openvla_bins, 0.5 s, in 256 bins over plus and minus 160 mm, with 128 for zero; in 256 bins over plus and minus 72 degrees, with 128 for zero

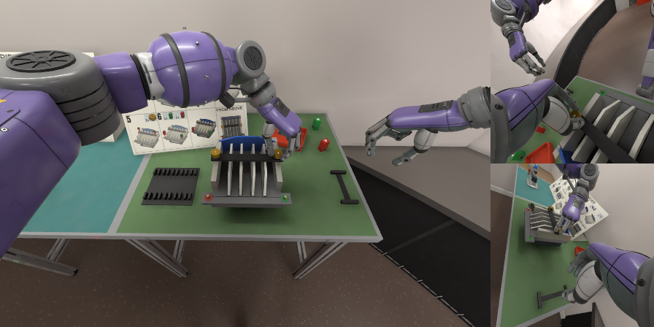R 311 -20 416, 0 64 76, -76 -50 42, 35, tips 15 21 125, 24 72 125, 6 72 125, -10 40 66. L 86 -32 490, 1 64 76, -90 -32 28, 13, tips 25 -33 124, 25 -63 126, 5 -58 124, -11 -43 55. Base. Head 0 50. Camera 502, 0 -64 -76

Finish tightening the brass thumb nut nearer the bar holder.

128 128 128 128 128 128 96 128 128 128 128 128 128 128 128 128 128 128 128 128 128 128 128 131 132 0 138 156 141 132 110 135 126 118 133 128 128 128 128 128 128 128 128
